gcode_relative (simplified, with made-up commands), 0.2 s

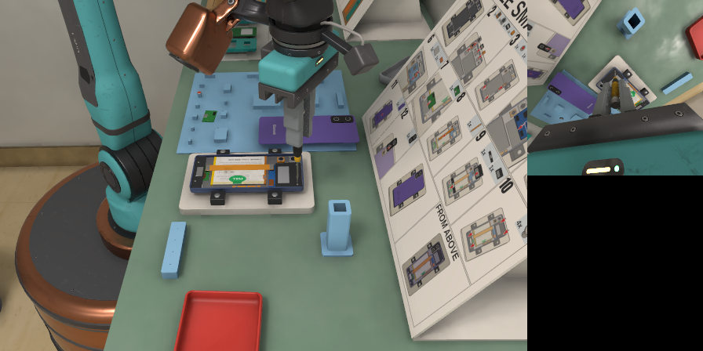R 518 -207 980, 0 0 -100, -18 -98 0, 15. Camera 679 -702 1364, -30 69 -66, 93 37 -3

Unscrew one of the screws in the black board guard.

G91 G1 X0.1 Y-0.3 Z-4.5 A0.0 B0.0 C0.0 S0.0
